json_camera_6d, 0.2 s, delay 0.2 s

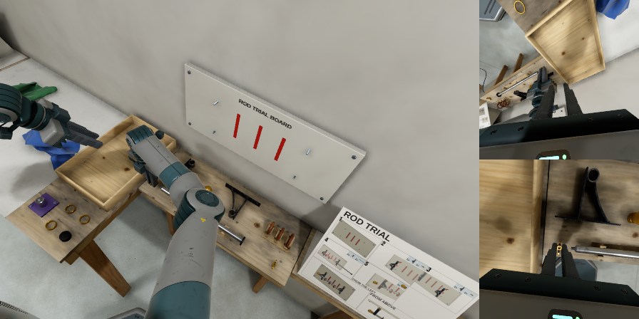R -332 86 1033, -12 58 81, 83 51 -24, 12. L -445 -59 831, 32 26 91, -56 -73 40, 24. Base. Camera 951, 14 -60 -79
{"right": {"position": [-0.332, 0.086, 1.033], "rotation": [0.547, -0.640, 0.539, 0.828, 0.508, -0.237], "gripper": 0.012}, "left": {"position": [-0.445, -0.059, 0.831], "rotation": [-0.766, 0.637, 0.092, -0.557, -0.728, 0.400], "gripper": 0.024}, "base": [0.000, 0.000, 0.000]}

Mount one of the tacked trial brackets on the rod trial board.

{"right": {"position": [-0.255, 0.055, 0.965], "rotation": [0.551, -0.784, 0.287, 0.834, 0.504, -0.224], "gripper": 0.007}, "left": {"position": [-0.418, -0.050, 0.857], "rotation": [-0.927, 0.337, 0.162, -0.261, -0.893, 0.366], "gripper": 0.024}, "base": [0.000, 0.000, 0.000]}
